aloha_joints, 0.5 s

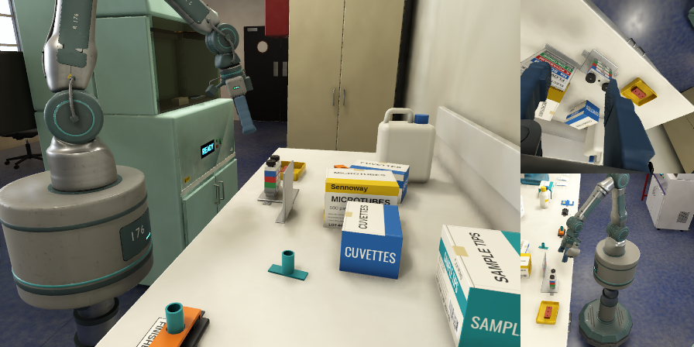R joints -35 5 127 -2 32 20, 401 248 219, 23 13 -96, -30 95 6, 80. Torso joints 254. Camera 626 -776 399, -17 94 -30, 98 18 -1
[-0.603, 0.087, 2.222, -0.043, 0.559, 0.343, 0.89, 0.254]

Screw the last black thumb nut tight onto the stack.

[-0.594, -0.036, 2.361, -0.047, 0.465, 0.099, 0.89, 0.254]
